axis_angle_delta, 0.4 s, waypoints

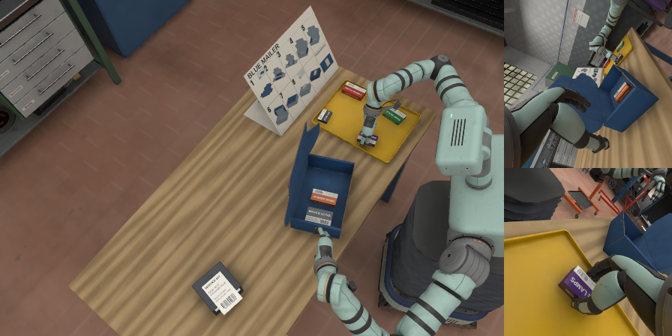R 424 -250 19, -2 -9 -100, 19 98 -9, 35, tips 13 15 104, 17 62 105, 3 62 105. L 529 260 184, 35 -31 -88, -10 93 -36, 60, tips 13 -3 105, 18 -76 105, 3 -76 105. Base. Camera 497 679 1423, 20 -45 -87, -96 -25 -10

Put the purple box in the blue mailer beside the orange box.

right position: 0.3 0.5 3.7; gripper: 2.0; thumb: 0.1 1.6 -0.3; index: 0.0 -1.0 -0.2; middle: 0.0 -0.7 -0.2
left position: 0.0 0.0 0.0; gripper: 6.1; thumb: -0.1 0.0 0.0; index: 0.0 0.0 0.0; middle: 0.0 0.0 0.0
base: 0.0 0.0 0.0
